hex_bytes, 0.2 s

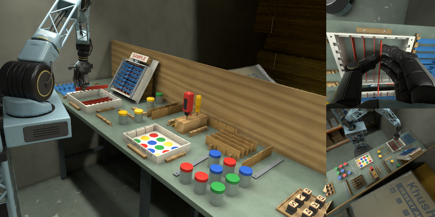R -493 549 1699, -8 100 3, -65 -8 76, 0, tips 0 -12 176, 30 9 178, 0 9 178, -30 9 178. Base. Camera 672, 2 37 93, 100 -6 0

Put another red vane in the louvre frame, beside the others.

8218D18BF800800800FFF800800800800800800800800800800800800800800800
